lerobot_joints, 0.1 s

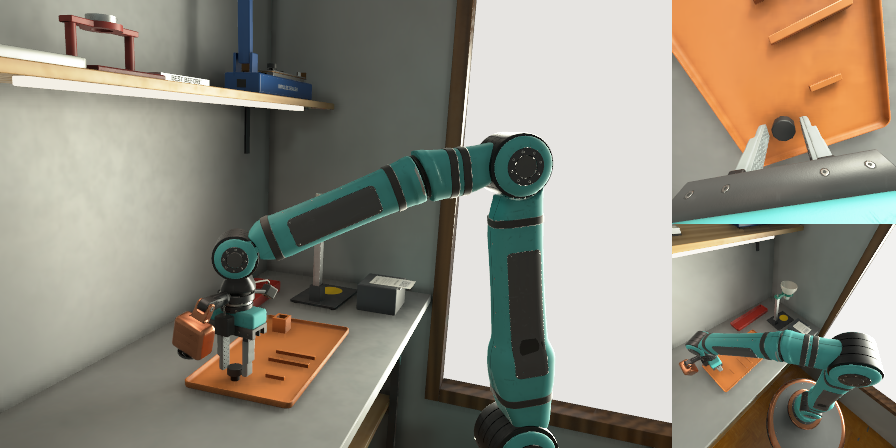R joints -53 2 112 0 66 -56, 418 469 32, 0 0 -100, -94 -33 0, 44. Camera -387 993 503, 71 -68 -19, -69 -72 4
{"j1.pos": -53.2, "j2.pos": 2.4, "j3.pos": 111.9, "j4.pos": -0.4, "j5.pos": 65.7, "j6.pos": -55.9, "grip.pos": 40}

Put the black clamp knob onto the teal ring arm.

{"j1.pos": -53.1, "j2.pos": 2.4, "j3.pos": 111.9, "j4.pos": -0.3, "j5.pos": 65.7, "j6.pos": -55.5, "grip.pos": 4}
